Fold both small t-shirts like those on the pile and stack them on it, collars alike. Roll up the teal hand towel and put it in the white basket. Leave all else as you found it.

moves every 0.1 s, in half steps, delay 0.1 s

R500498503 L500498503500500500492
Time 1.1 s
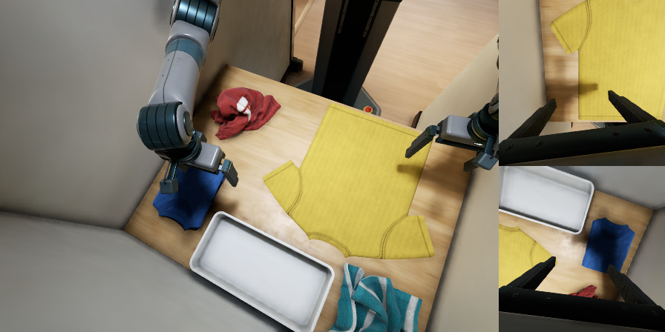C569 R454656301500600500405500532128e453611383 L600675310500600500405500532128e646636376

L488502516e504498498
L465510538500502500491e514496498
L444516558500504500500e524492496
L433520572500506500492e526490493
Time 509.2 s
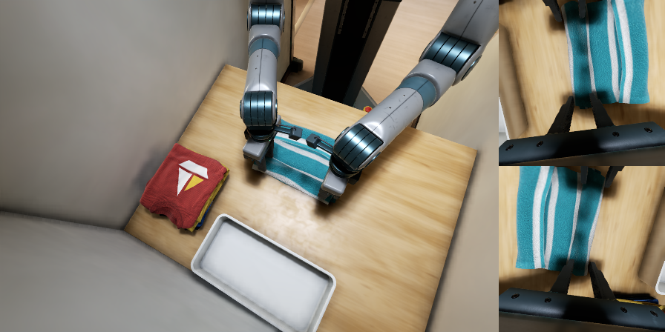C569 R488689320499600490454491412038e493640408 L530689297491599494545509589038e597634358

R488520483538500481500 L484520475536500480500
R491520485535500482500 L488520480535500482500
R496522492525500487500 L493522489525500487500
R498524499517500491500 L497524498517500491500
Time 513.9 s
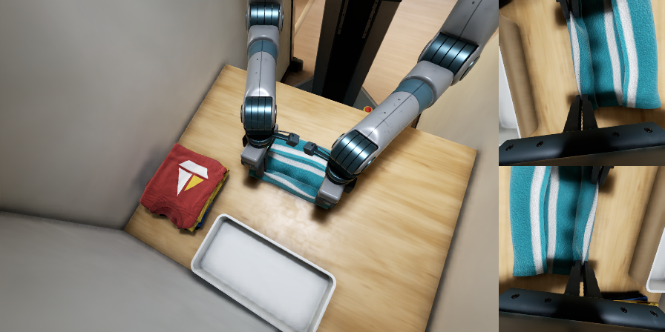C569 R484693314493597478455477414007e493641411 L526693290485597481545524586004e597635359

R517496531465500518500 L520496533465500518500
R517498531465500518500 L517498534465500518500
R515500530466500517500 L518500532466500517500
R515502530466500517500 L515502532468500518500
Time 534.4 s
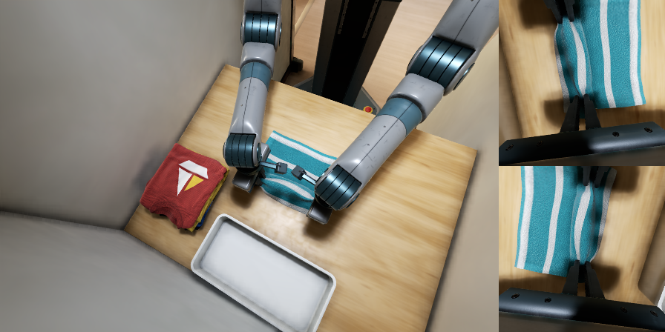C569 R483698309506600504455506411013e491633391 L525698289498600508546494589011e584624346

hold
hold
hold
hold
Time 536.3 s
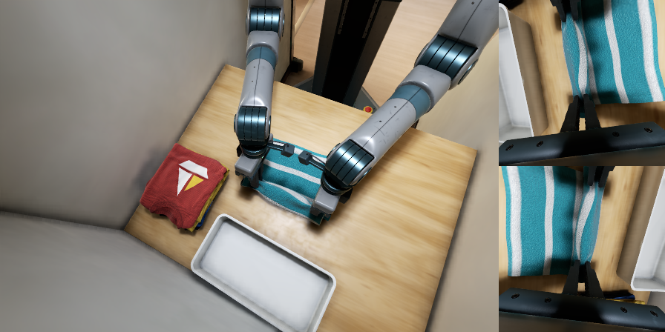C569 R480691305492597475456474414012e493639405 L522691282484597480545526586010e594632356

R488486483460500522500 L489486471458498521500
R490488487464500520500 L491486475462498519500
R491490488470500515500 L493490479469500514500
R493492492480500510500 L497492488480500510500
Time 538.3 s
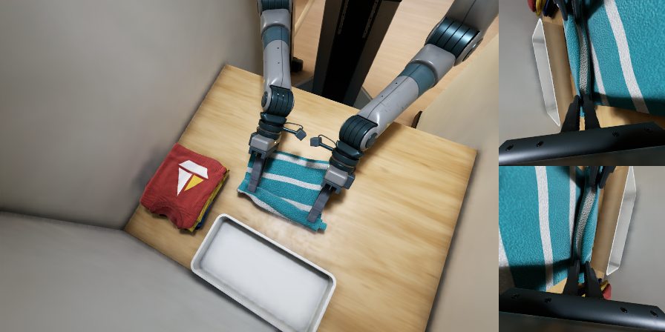C569 R477692299468562429472422445011e501645432 L519692276459562433528578555009e609642378

R501510511 L508510509
R502506514 L510504513
R502502517 L510502516501498498500
R504500521503502500500 L512500520
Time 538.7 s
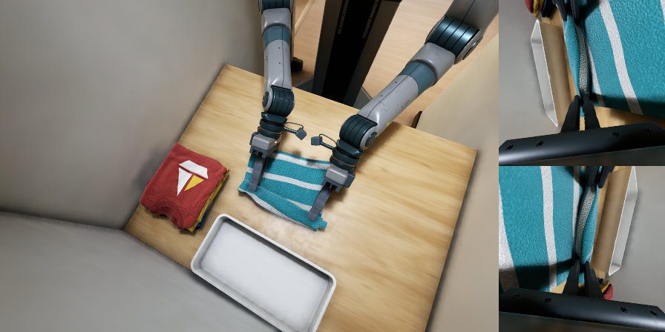C569 R478693300468562428472421445011e501645433 L519693278459562433528579555009e610643380

R506502525504502498500 L513500523502498497500
R506502525507502498500 L512502524502500497500
R506502528 L513502525505500497500
R506504528507500498500 L513504525505500497500
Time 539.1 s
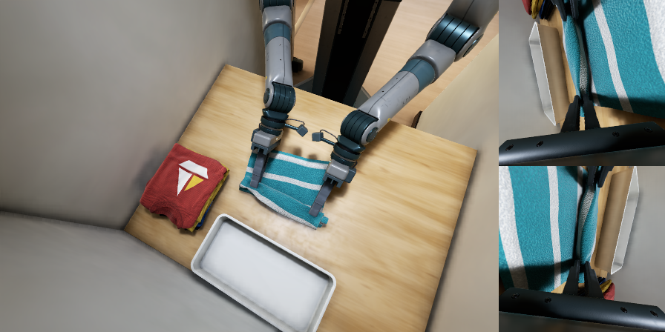C569 R479693303468563429471423444011e502645436 L521693281460563434529578556009e611643382

R508506529508500496500 L512506527508500496500
R506508528508500496500 L512508527508500496500
R506510528509502495500 L512510527509498495500
R506512525508502496500 L512512524
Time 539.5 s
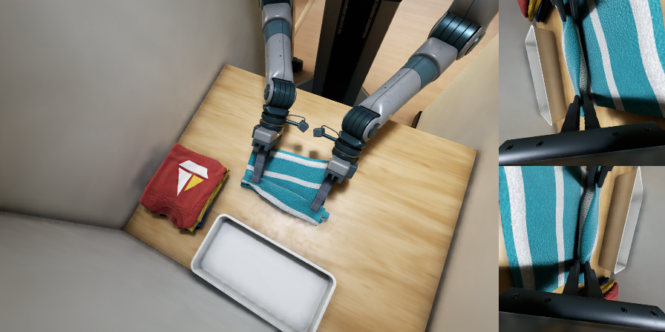C569 R480694307470566432470425441011e501645438 L522694285460566436530575559009e613644384

R504510521508502496500 L511510519507498495500e494502511
R503508515e507500501
hold
hold
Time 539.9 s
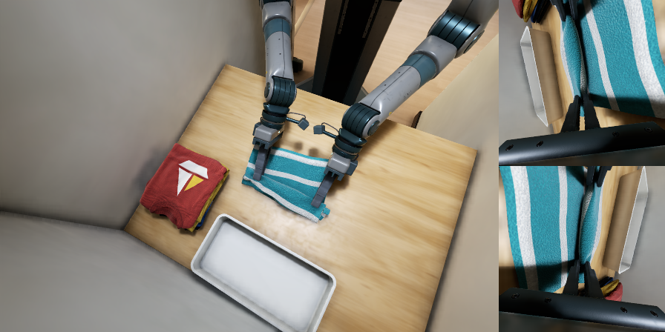C569 R481695310471569434468428439011e501645439 L523696288462569438531573561009e613644386

hold
hold
R500502510503500500500 L505502507501500498500
R502504514506500499500 L507504513504500498500
R504504518507500498500 L509506517505500497500
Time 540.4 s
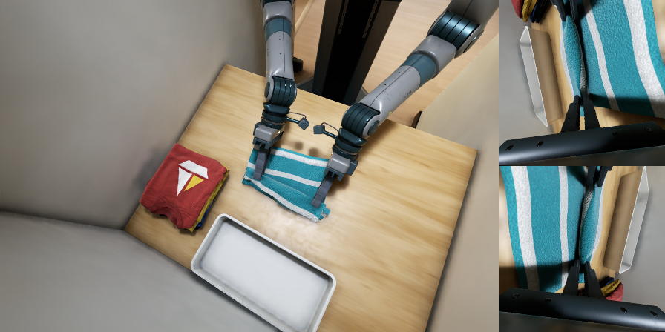C569 R481695310471569434468428439011e502645439 L523696288462569438531572561009e612644386

R504506518507500498508 L511506519507500495509
R502504514 L509504515
R499502507504502498510 L507502508504500498510
R498498503503502500508 L503498502503498500507
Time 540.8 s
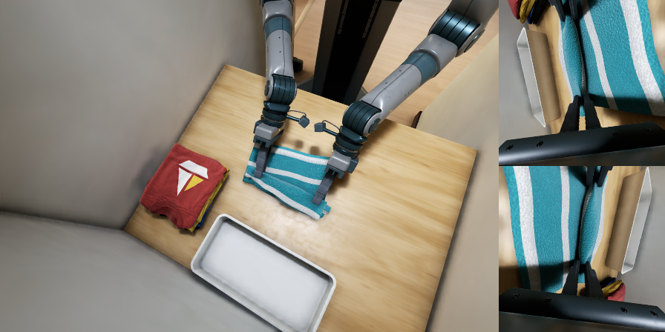C569 R482696312472571435468429437013e502645440 L524696290463571440533571563011e613644386

R498494499 L498494499501500498490
R498494499 L500492497501500498505
R498492499500500500503 L498494499501500498510
R502490504503500500500 L502492504
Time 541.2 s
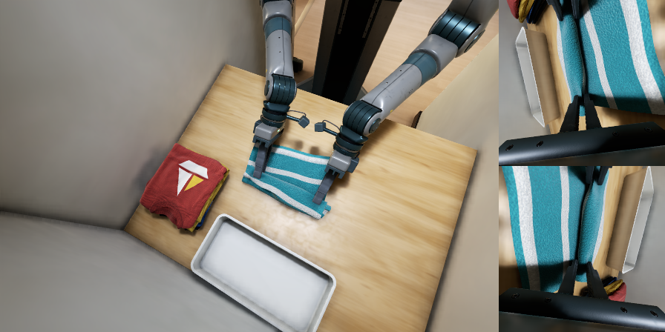C569 R482696312471572437467430436021e502645440 L524696290463572441533570564012e613644386

R506488512504500498500 L504488511503500500511
R511484519507500498500 L509484517505500497500
R512482524509500495504 L511482521509500495514
R511480521513500493500 L511480519513500493500
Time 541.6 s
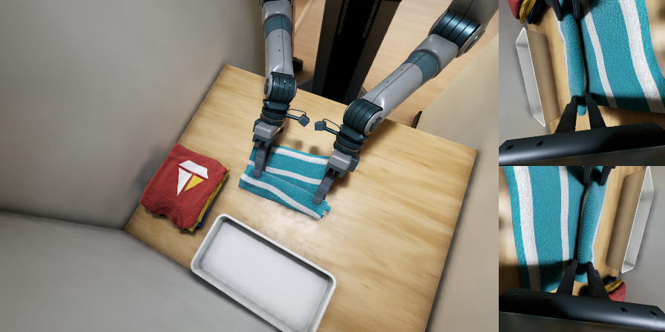C569 R482694313472573438467432435024e502645440 L525695291464573442533569565023e613644386

R509480515519500489503 L507480513520500490503
R503480502525500487500 L502480504525500487500
R498482493531500483503 L495482496531500483504
R495484486538500481500 L490484490538500481500
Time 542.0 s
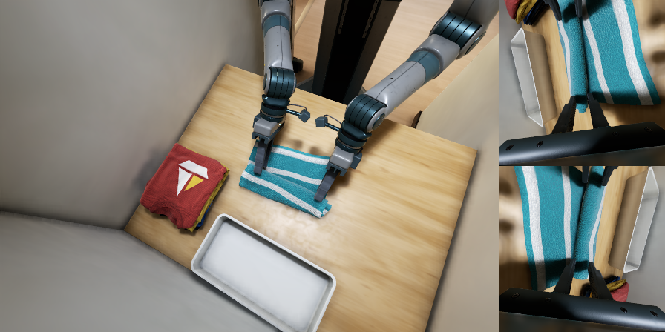C569 R483692315475579444464439430032e501645438 L526692293467579448536561570029e612643383

R491484483540500478503 L488484486542500479504
R490484480543500478500 L487482485543500478500
R490484480544498476503 L488482483543500478504
R492486478543500478500 L487484485543500478500
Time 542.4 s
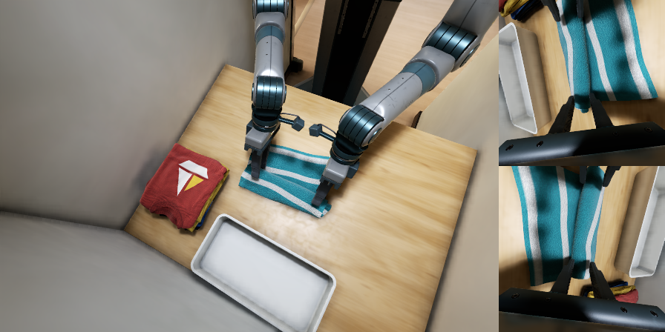C569 R482690313484591461458458419038e496644423 L524690291476591465541542581037e603640371

R490486480542500479500 L487484485542500479500
R494488482534500483500 L487486487535500482500
R494488488525500487500 L492488491527500485500
R498492493516500492500 L495492496
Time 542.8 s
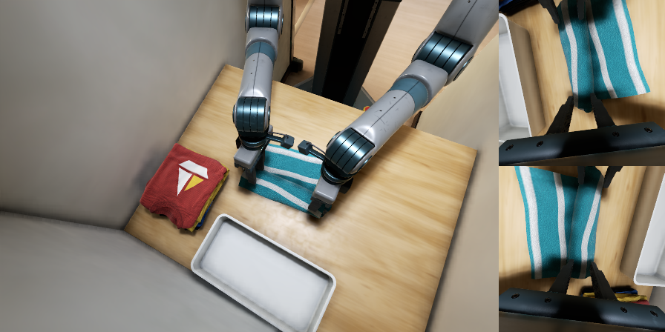C569 R480688310493598480455479413041e492639405 L523688289486598484545521587041e592632357

hold
R500496500504500498500
hold
hold
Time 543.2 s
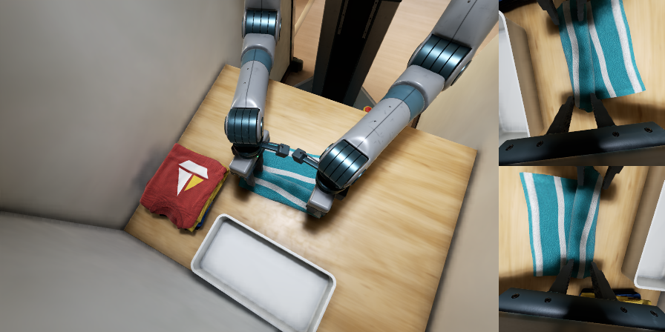C569 R480687308498599489454489412041e491636399 L521687288491599493546511588041e588629353

hold
R501504506505500497500 L495504493508500496500
R500512510513500493503e501488473 L490512487517500491500
R499522512521500489500 L483520479525500487500
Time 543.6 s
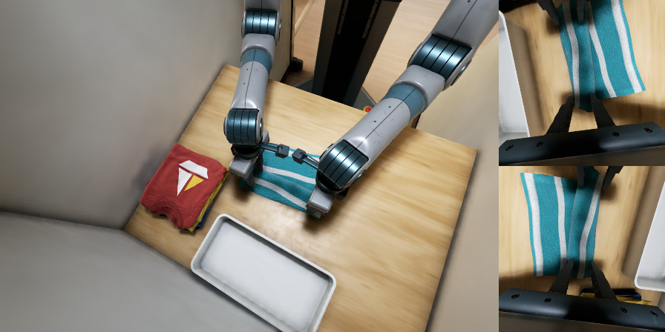C569 R480688308499599490454490411041e491636398 L521688287491599493546510588041e587628352

R499532512525500487500 L483528476531500483500
R500536510521500489500 L486532482528500487500
R502534507517500491500 L492532491523500487500
R503532505512500494500 L497534498516500492500
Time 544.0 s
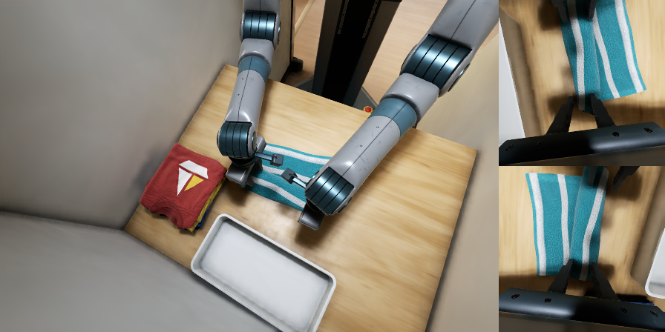C569 R479692310505600501454503411044e490633393 L519692284499600508546494589041e577617341

R503528502508500496497 L502532501512500494500
R502524504507500498500 L503530502508500496500
R502520501504500498496 L503524502507500498493
R502512504 L505516504
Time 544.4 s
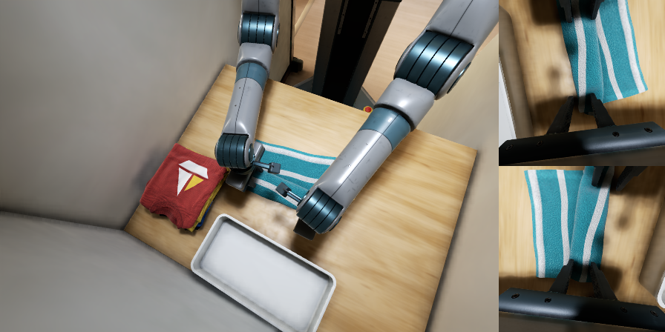C569 R480697310508599507454510412041e489632389 L518697283502599516545484588041e570607335

R503508505501500498493 L505510507501500498493
L507506508
R504506508500500500493 L507506508497500500493
R505504509 L505506509
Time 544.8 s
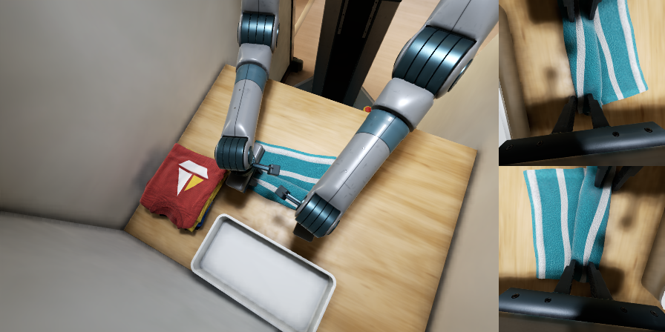C569 R480698310509599508454511412030e489631389 L518698283504598518545482587029e567603333

R504504511500500500493 L507506508499500502494
R504504511 L507506511
R506506512502500501490 L508506509499500502494
R506506512502500501490 L507506511
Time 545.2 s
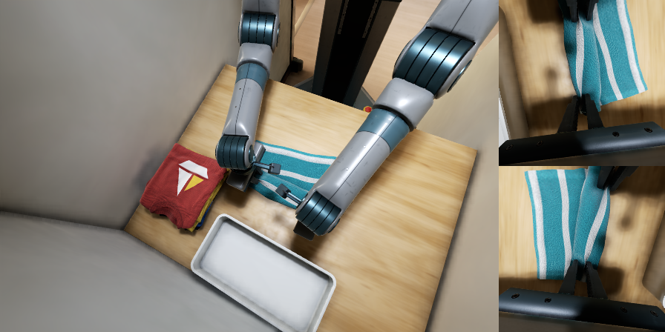C569 R480698311509599508454511412020e489632390 L518698284503598518545482587016e569606334

R505508514502500501493 L507506511498500499496
R505508514 L507506511
R503512515501500498495 L509508512
R505512517501500498495
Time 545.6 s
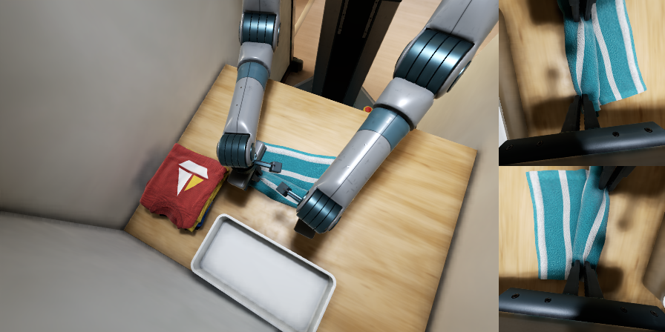C569 R481697312508599508454510412011e490632390 L519698285503598518545483587009e570607335

R505512517503500500495 L510508510
hold
R505512514 L508508509
hold
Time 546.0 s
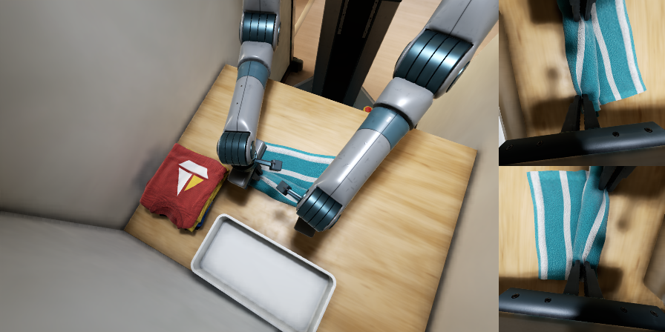C569 R481697312508599507454510412010e490633391 L519698286503598518545483587009e570609336

hold
hold
R503508510499500502500 L506506502496500502500
R501502506495500503500 L506504499495500503500
R499492502488500506500 L505502494488500506500
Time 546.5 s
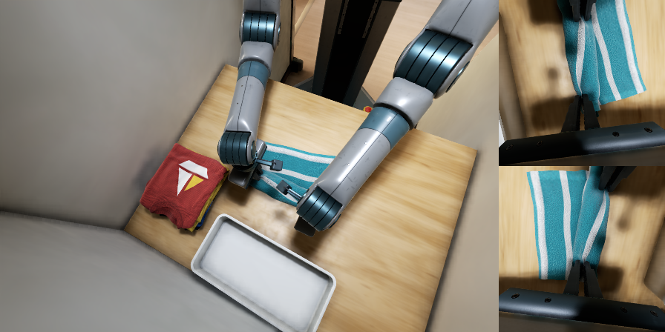C569 R481697312508599507454510412010e490633391 L519698286503598517545483587009e571609336

R498484496484500508500 L503498487484500508500
R497478490479500511500 L501496483480500510500
R495474486476500514500 L500494477479500511500
R494476482472500516500 L500494477479500511500
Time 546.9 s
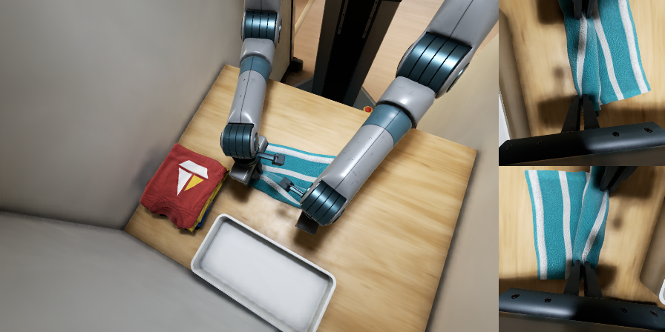C569 R481695312505600500454502411009e491635396 L519698284500599511546490588008e575614339

R495478481468500518500 L502494478476500512500
R493482477464500520500 L502494478476500512500
R493486477461500520500 L500496480476500512500
R493488474458500521500e518522562 L500496480477500510500
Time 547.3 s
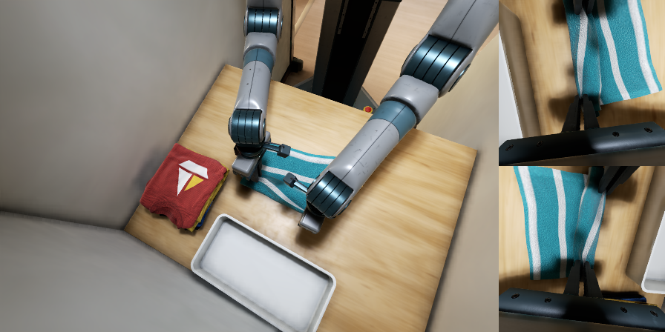C569 R480692309497599487455487412009e492638403 L518697281495600502546501589008e580620343

R493488474457500522500 L500498480477500510500
R493490474457500522500 L500496480479500511500
R494490475460500522500 L501498483479500511500
R496492479465500518500 L501496486483500509500e517520524
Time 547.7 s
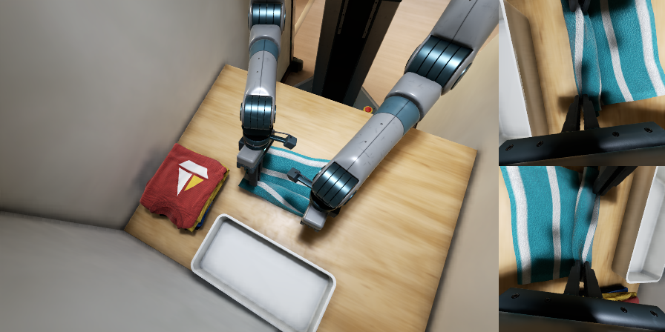C569 R479691305486592464457462418009e495641413 L518696278489599489546515588008e584624347

R498492483473498515500 L503498490485500506500
R497496490483500509500
hold
R498498499495500503500
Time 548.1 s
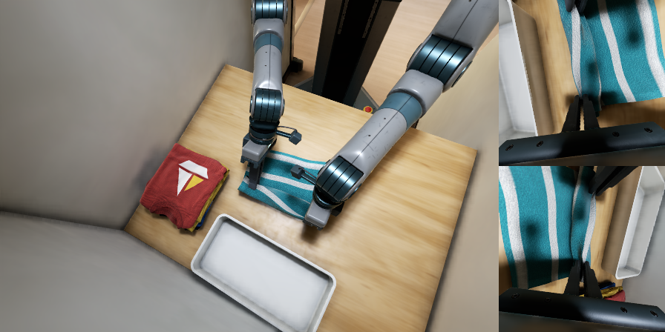C569 R478690302479584451461446425008e496643419 L518696276485597482545523586008e586627350

R500498500
hold
hold
R500500500492500504500 L504498501496500502500
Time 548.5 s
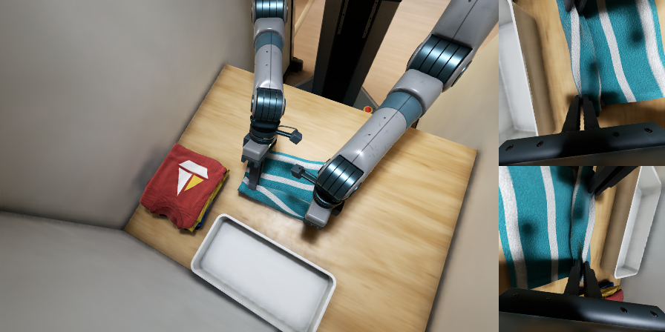C569 R478690301478583449462444426008e496643420 L517696276484597481545524586008e586627351

R498502499484500508500 L505494504492500504500
R498506496473500515500 L507490508485500506500
R498508496465500518500 L507488513480500510500
R500508497464500520500 L509486517476500512500
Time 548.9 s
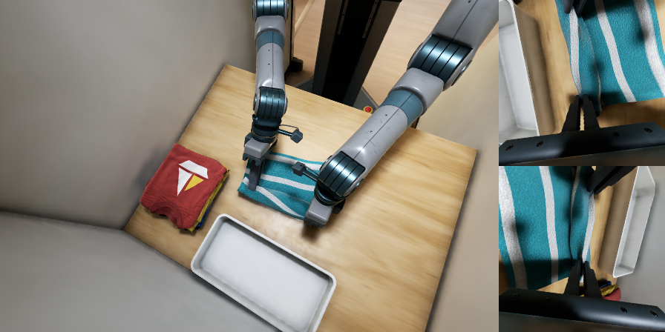C569 R478691301475578443464437431008e497644423 L518695276483596478544528585007e588629352

R501508498466500517500 L511486521475500513500
R502504501 L512486524476500512500
R502504504 L512488527479500511500
R501504511495500503500 L511488529481500511500
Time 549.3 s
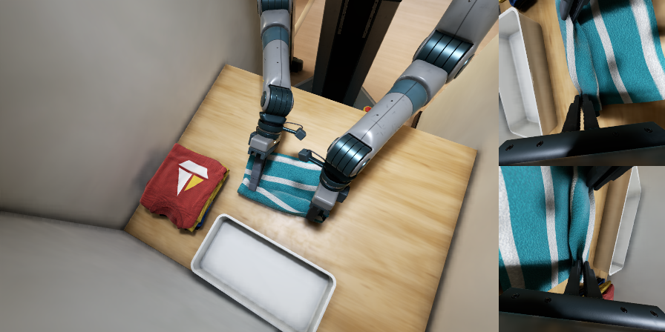C569 R478692300469566431470425442008e501645431 L519694279477591466542541581007e595635361

R505504517 L511490531483500509500
R506502522 L511492534483500509500
R506502525 L512494537483500509500
R507502526 L513498535481500511500
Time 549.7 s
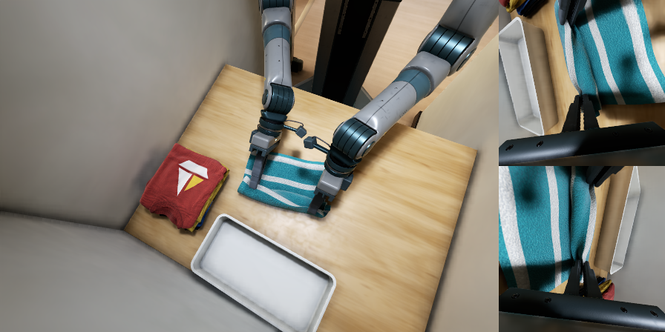C569 R478693302468564430470424443008e502645434 L520692284472586458540550577007e601639369

R507504526500500500500 L513500535481500511500
R507502526501500498500 L513502533480500510500
R507504526504500498500 L511502531481500508500
R509504527 L511504531483500509500
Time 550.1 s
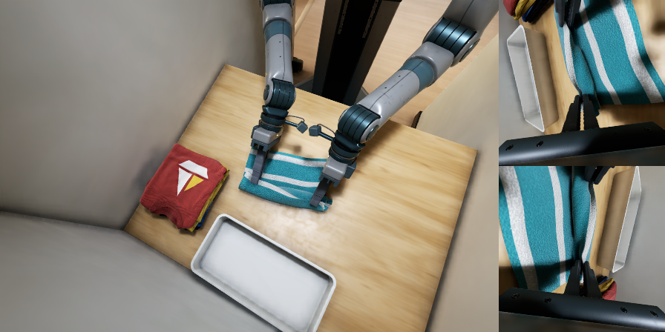C569 R479693306468565431470424443008e502645438 L522692288469581451537558572007e607642378

R509506527504500498500 L511508531483500509500
R509508527505500497500e509500515 L513512533483500509500
R509510527507500498500e507500513 L511514531484500508500
R510512526507500498500 L509516530487500507500
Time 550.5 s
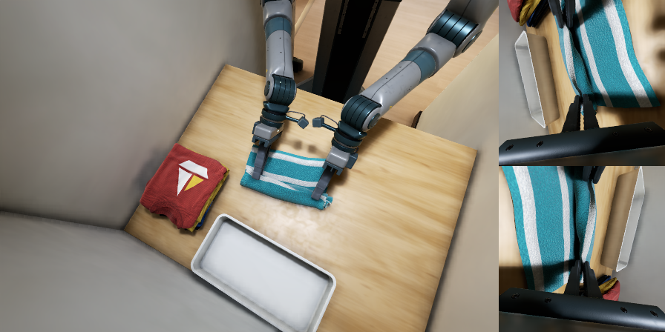C569 R480694310469567432469426441008e502645441 L524693294464574443534567566007e612644386

R508512522507500498500 L509516525489500504500
R506510515 L506512518
hold
hold
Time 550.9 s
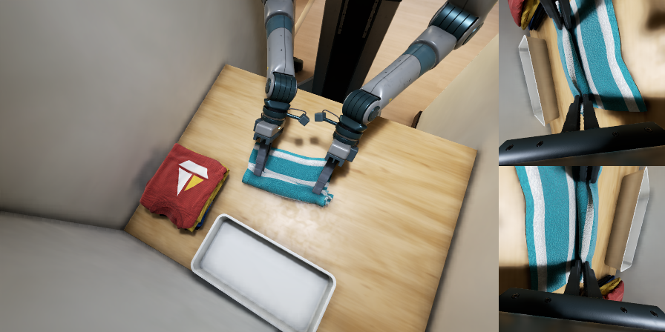C569 R481696313470569434469427439008e503645442 L525695297463569438532572562007e615645393

L502504501
hold
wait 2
R502502507504500498500 L503504505503500500500
R504502511 L504504511504500498500
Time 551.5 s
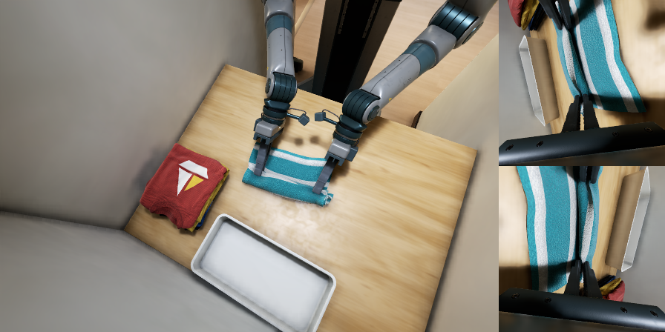C569 R481696313470569434469428439008e503645443 L525696297462569438532572561007e615645394

R503502515505500497500 L508504516507500498500
R505502517507500498510 L508504519507500498505
hold
R502498504504500498500 L502500507504500498508
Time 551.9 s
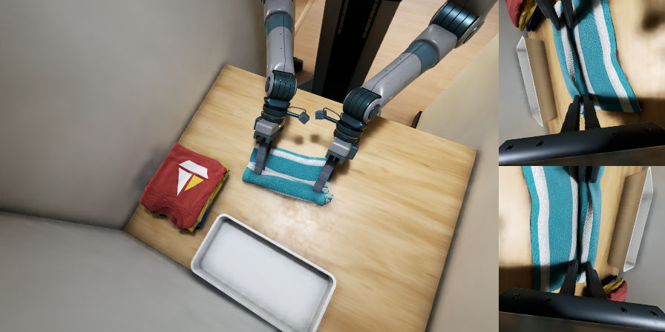C569 R482697315471571436468429437018e503645443 L526696300463571440533570563013e616645394

R498494499 L500496500
L498492496
R497492498 L498492496
R498492499500500500503 L498492499500498500503
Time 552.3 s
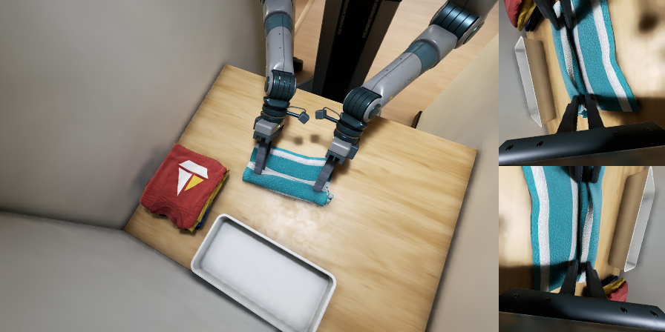C569 R482696315471572437467431436018e503645443 L526696300463572441533569564018e616645394

R502490504501500498500 L502490504
R505488509503500500504 L505488509501500498500
R509484517505500497500 L509484517505500497500
R511480521508500496503 L511480519508500496505
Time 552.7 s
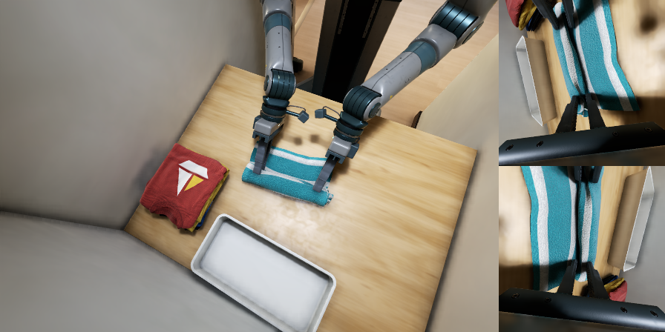C569 R482695316472573437467431435024e502645443 L526695300464572441533569564021e615645394

R512478520513500493500 L511478519513500493500
R509476515517500491503 L507478513517500491503
R502478504524500488500 L501478506523500487500
R498480493530500485504 L495480496530500485505
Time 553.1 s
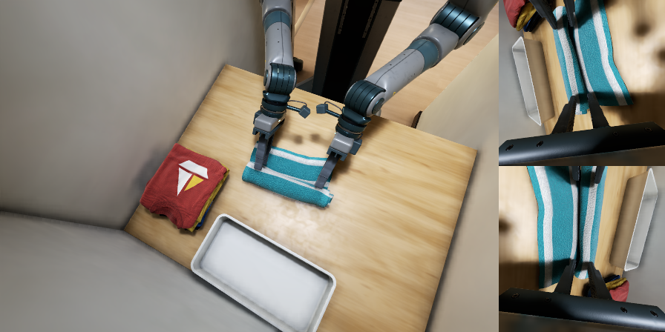C569 R483692318474578442464437431030e502645443 L527692303467577446536563569029e615645393

R494482485535500482500 L489480489536500483500e434486428
R492482478539500480504 L486482482540500481504
R490482474542500479500 L485482480542500479500
R490482474543500478503 L482482481543500478503
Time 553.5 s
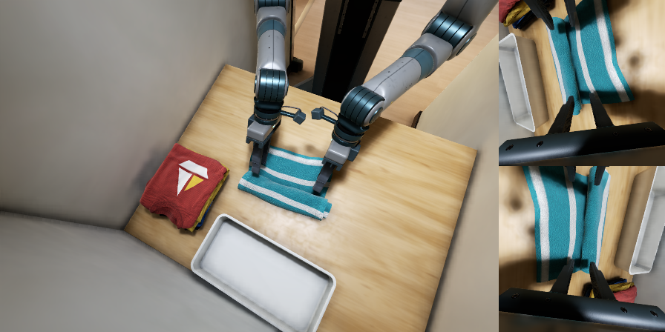C569 R482689316482589457459454421038e498645431 L526689300474588461540546579038e608643384

R490482474543500478500 L485484480542500479500
R490482477539500480500 L484484482539500480500
R493486479532500482500 L488488486532500482500
R494488485524500488500 L490488490524500486500
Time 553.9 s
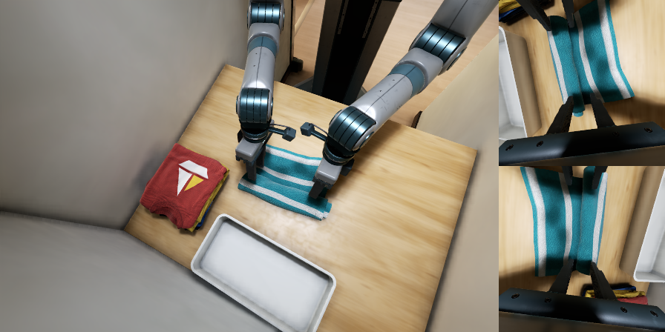C569 R480687312492597478455477414041e494641412 L523687297484597481544524587041e595638370

R499492492515500491500
R500494497508500496500 L498494499508500496500
hold
hold
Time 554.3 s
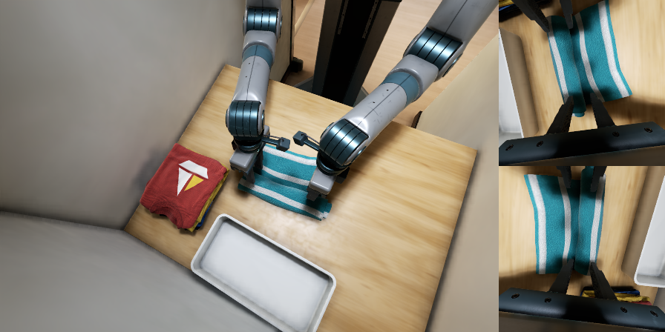C569 R480686310497599486455486412041e492638402 L522686296489599490545514588041e589634363

hold
hold
R505498514499500502500e510506513 L507498513498498503500
R511500531495498503500 L515500530498494506500
R518502558493496505500 L526504554495488509500
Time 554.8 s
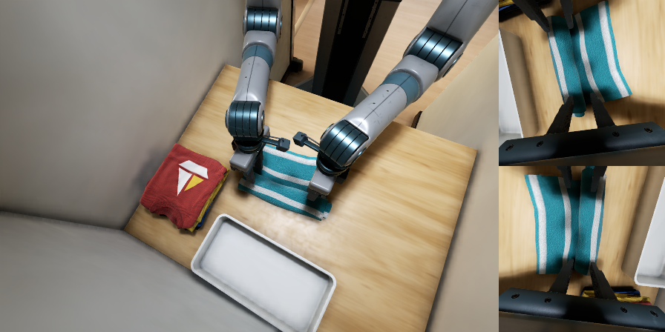C569 R480686310497599486455486412041e492638402 L522686296489599490545514588041e589634362

R525506578491496505497 L535506573496482512497
R528508588491496505500 L539508584496480512500
R529510589493496505500 L537510585498478509500e536532600
R527514579 L535514578502478507500
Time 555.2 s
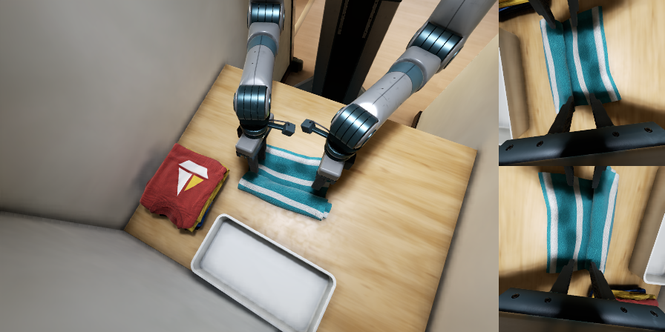C569 R483687320495598482457481412038e494642414 L526687305485598487537518591038e595639373

R523518571500496500497 L530518572505478504497
R518524565504496498500e511508557 L528524562507480501500
R514528560507496498500 L524528560508480499500
R513532551507498498500 L520532549508482499500
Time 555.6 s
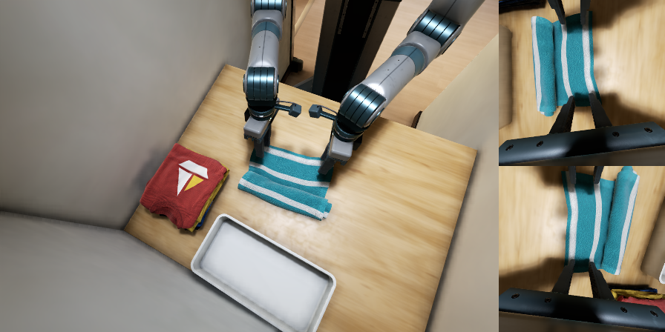C569 R486689330494598480458480411035e496644427 L531689315483598486527518594035e599642386

R510532539507498498500 L518534539508486499500
R509532525505498497500 L512532524508490499500
R506532512505498497500 L507532513507494498500
R503532505505500497500 L502532507507496498500
